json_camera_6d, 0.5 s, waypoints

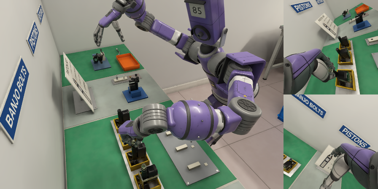R -146 -249 866, 4 80 59, -94 24 -26, 96, tips 15 -12 123, 21 106 124, 4 106 125, -13 107 122. L -31 182 693, 4 80 59, 80 33 -50, 6, tips 15 -35 124, 24 -56 126, 6 -57 124, -11 -43 56. Base. Camera 1491, -4 -80 -59
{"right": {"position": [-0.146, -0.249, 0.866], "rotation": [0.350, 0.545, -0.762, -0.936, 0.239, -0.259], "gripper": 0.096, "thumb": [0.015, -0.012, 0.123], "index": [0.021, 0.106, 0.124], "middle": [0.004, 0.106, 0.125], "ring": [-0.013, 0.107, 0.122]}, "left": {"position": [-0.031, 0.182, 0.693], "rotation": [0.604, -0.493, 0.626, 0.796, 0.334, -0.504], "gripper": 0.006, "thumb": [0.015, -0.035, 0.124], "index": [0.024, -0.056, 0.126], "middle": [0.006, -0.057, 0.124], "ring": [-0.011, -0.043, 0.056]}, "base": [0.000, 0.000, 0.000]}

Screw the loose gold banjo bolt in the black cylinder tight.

{"right": {"position": [-0.146, -0.249, 0.866], "rotation": [0.350, 0.545, -0.762, -0.936, 0.239, -0.259], "gripper": 0.096, "thumb": [0.015, -0.012, 0.123], "index": [0.021, 0.106, 0.124], "middle": [0.004, 0.106, 0.125], "ring": [-0.013, 0.107, 0.122]}, "left": {"position": [-0.030, 0.183, 0.694], "rotation": [0.159, -0.592, 0.790, 0.986, 0.061, -0.153], "gripper": 0.015, "thumb": [0.015, -0.032, 0.124], "index": [0.023, -0.061, 0.126], "middle": [0.006, -0.061, 0.125], "ring": [-0.011, -0.043, 0.056]}, "base": [0.000, 0.000, 0.000]}
